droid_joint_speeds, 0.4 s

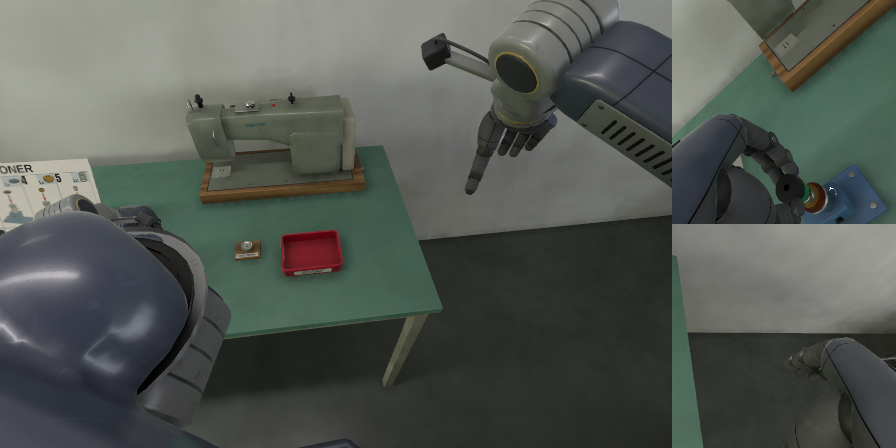R joints -1 106 -82 72 67 -92 71, 539 82 443, 0 0 -100, 100 0 0, 96, tips 15 -12 123, 21 106 124, 4 106 125, -13 107 122, -28 104 102. L joints -63 -41 124 76 49 -66 -26, 227 685 137, 0 0 -100, -78 -62 0, 17, tips 15 -30 124, 24 -62 125, 7 -63 125, -10 -40 59, -21 -40 53. Torso joints 692. Camera 97 47 750, 53 38 -76, 58 -82 0

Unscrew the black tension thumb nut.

[0.00, 0.00, 0.00, 0.00, 0.00, 0.00, 0.00, 0.00, 0.000, 0.000, 0.000, 0.000, 0.000, 0.000, 0.000, 0.000, 0.000, 0.000, 0.000, 0.000, 0.000, 0.000, 0.000, -0.42, 0.29, 0.10, 0.33, -1.74, -0.37, 2.51, 0.98, 0.000, 0.000, 0.000, 0.000, 0.000, 0.000, 0.000, 0.000, 0.000, -0.001, -0.002, -0.002, -0.001, -0.002, -0.002, 0.001]
